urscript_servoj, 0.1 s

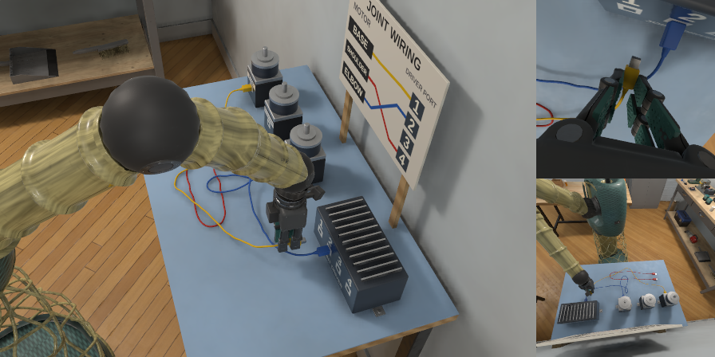R joints 146 36 -3 111 -48 -39 44, 646 -471 75, -1 0 -100, -47 -88 0, 17. Torso joints 640. Camera 103 -985 1113, 46 49 -74, 74 -67 1
servoj([2.5547, 0.6364, -0.0509, 1.9331, -0.8313, -0.6837, 0.7625])
rq_move(217)
set_torso([0.640])

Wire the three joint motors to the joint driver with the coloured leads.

servoj([2.5163, 0.6498, -0.0116, 1.8945, -0.8573, -0.6984, 0.7214])
rq_move(255)
set_torso([0.642])
